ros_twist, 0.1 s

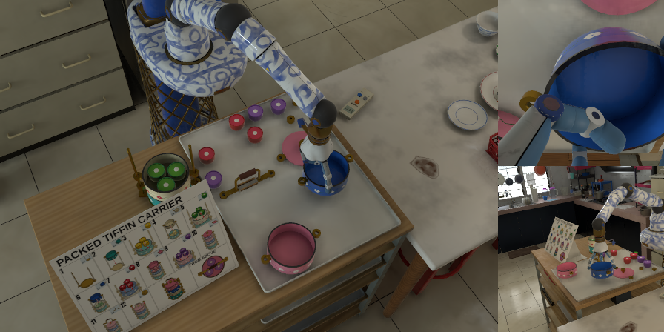R 629 144 91, 1 0 -100, 51 86 0, 115, tips 0 27 98, 72 39 145, -76 42 143. Base. Camera 1308 -420 1419, -49 25 -84, 46 89 -1

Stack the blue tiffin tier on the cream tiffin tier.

twist: {linear: {x: -0.084, y: -0.188, z: 0.177}, angular: {x: -0.01, y: 0.00, z: -0.14}}
gripper: {position: 0.100}
thumb: {thumb_x: 0.000, thumb_y: 0.000, thumb_z: 0.000}
index: {index_x: 0.000, index_y: 0.000, index_z: 0.000}
middle: {middle_x: 0.000, middle_y: 0.000, middle_z: 0.000}
cmd_vel: {linear: {x: 0.000, y: 0.000}, angular: {z: 0.00}}
